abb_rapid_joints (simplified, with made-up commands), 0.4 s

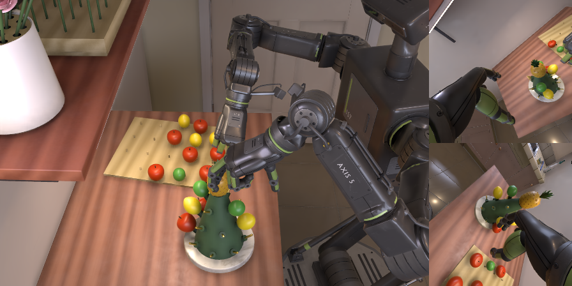R joints 98 26 -83 106 86 -71 0, 449 2 192, 20 -21 -96, 24 96 -16, 53, tips 14 12 124, 24 81 125, 6 81 125, -10 40 66, -22 39 60. L joints 102 57 -57 100 87 -99 26, 471 280 362, 0 0 -100, -96 26 0, 96, tips 15 11 123, 24 -105 124, 6 -105 125, -10 -40 66, -21 -39 60. Torso joints 405. Base. Camera 623 878 1015, -11 -74 -66, -99 17 -2
T_ROB_R: MoveAbsJ [97.8,26.5,-82.9,105.7,85.6,-71.0,-0.1], v10, fine, tool0;
T_ROB_R: g_MoveTo 53.4;
T_ROB_R: Set_thumb [14.4,12.4,124.3];
T_ROB_R: Set_index [23.7,80.6,125.3];
T_ROB_R: Set_middle [6.4,80.9,125.3];
T_ROB_R: Set_ring [-9.9,40.3,65.9];
T_ROB_R: Set_little [-21.6,39.1,59.8];
T_ROB_L: MoveAbsJ [102.1,57.2,-56.8,99.5,86.6,-98.9,26.3], v10, fine, tool0;
T_ROB_L: g_MoveTo 96.0;
T_ROB_L: Set_thumb [15.0,11.3,123.0];
T_ROB_L: Set_index [23.9,-105.4,124.4];
T_ROB_L: Set_middle [5.9,-105.4,125.3];
T_ROB_L: Set_ring [-10.2,-40.1,66.4];
T_ROB_L: Set_little [-21.4,-38.8,59.6];
Set_torso [405.1];
Set_base [0.0,0.0,0.0];

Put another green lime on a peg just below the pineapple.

T_ROB_R: MoveAbsJ [87.7,35.9,-78.1,92.4,98.9,-68.3,-28.0], v300, fine, tool0;
T_ROB_R: g_MoveTo 53.7;
T_ROB_R: Set_thumb [14.5,12.5,124.3];
T_ROB_R: Set_index [23.6,80.9,125.6];
T_ROB_R: Set_middle [6.3,81.6,125.3];
T_ROB_R: Set_ring [-9.9,40.4,65.8];
T_ROB_R: Set_little [-21.2,39.2,59.2];
T_ROB_L: MoveAbsJ [102.0,57.3,-56.8,99.4,86.6,-98.8,26.2], v10, fine, tool0;
T_ROB_L: Set_thumb [15.0,12.0,123.1];
T_ROB_L: Set_index [23.6,-105.5,124.3];
T_ROB_L: Set_middle [5.9,-105.2,125.3];
T_ROB_L: Set_ring [-10.2,-40.2,66.3];
T_ROB_L: Set_little [-21.0,-38.8,59.9];
Set_base [0.0,0.1,0.0];
